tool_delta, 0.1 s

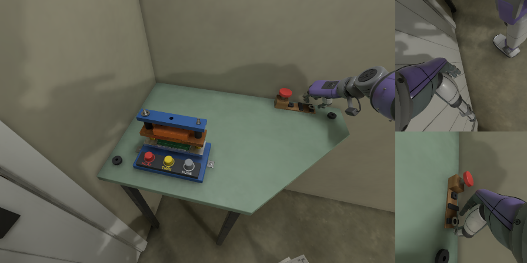R 455 472 541, 31 89 33, -73 0 68, 19, tips 15 24 124, 15 71 125, 6 44 73, -10 40 66. L -299 905 -264, -4 76 -64, 23 -62 -75, 96, tips 15 12 123, 21 -106 124, 4 -106 125, -13 -107 122. Base. Head -12 50. Camera 1308, 0 77 64, 100 0 0

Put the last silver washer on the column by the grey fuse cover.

R507500513500499500497t500501500i500499500m500500500r500500501 L500500500 B500500500
